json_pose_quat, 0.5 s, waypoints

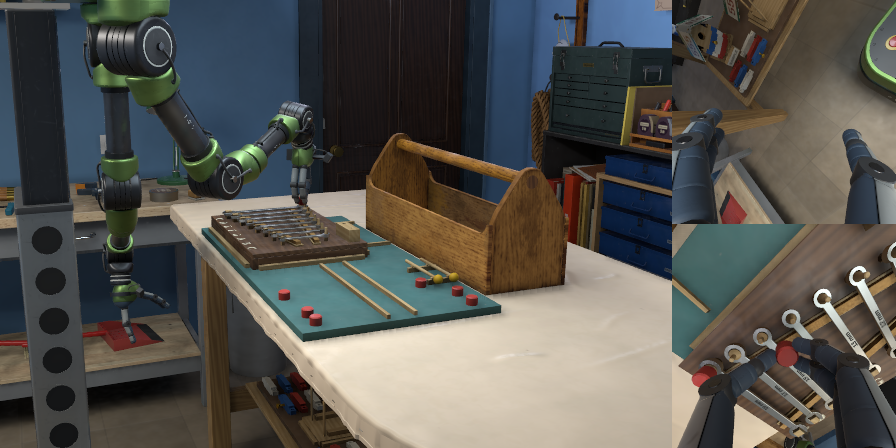R 560 152 1077, -4 -5 -100, -58 -81 6, 15, tips 0 -15 145, 12 17 146, -12 17 146. L 161 452 664, 54 2 -84, -74 -47 -49, 126, tips 0 75 145, 12 -74 147, -12 -74 147. Base. Camera -150 -1919 1528, 35 91 -23, 93 -36 0
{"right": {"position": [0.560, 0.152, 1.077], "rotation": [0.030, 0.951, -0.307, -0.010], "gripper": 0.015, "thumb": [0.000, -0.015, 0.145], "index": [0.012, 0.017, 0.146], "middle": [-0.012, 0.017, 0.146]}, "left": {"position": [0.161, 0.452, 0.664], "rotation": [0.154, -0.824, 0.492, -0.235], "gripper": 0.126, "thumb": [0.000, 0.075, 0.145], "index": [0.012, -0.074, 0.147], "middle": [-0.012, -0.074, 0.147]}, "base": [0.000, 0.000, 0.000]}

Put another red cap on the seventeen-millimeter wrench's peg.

{"right": {"position": [0.592, 0.218, 1.070], "rotation": [0.025, 0.951, -0.307, -0.008], "gripper": 0.000, "thumb": [0.000, -0.004, 0.140], "index": [0.012, 0.008, 0.143], "middle": [-0.012, 0.006, 0.143]}}
